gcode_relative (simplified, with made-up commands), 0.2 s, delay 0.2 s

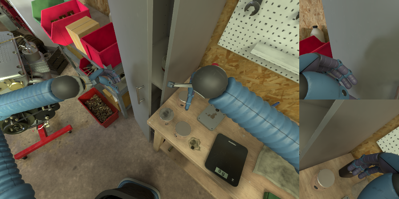R 670 -123 1179, 0 0 -100, 100 0 0, 116, tips 15 -27 139, 23 111 142, 6 111 142, -11 111 137. L 639 217 1137, 30 -56 -77, -92 -39 -7, 54, tips 15 -2 143, 23 -70 142, 6 -72 142, -10 -71 137. Camera 309 -63 1677, 48 17 -86, 33 -95 0

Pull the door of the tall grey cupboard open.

T2 G91 G1 X5.1 Y-25.8 Z-14.2 A-5.3 B-1.3 C2.4 S28.0
T2 M100 (thumb) 0.0 -11.4 1.7
T2 M100 (index) -1.0 8.7 -2.0
T2 M100 (middle) 0.0 5.5 -1.0
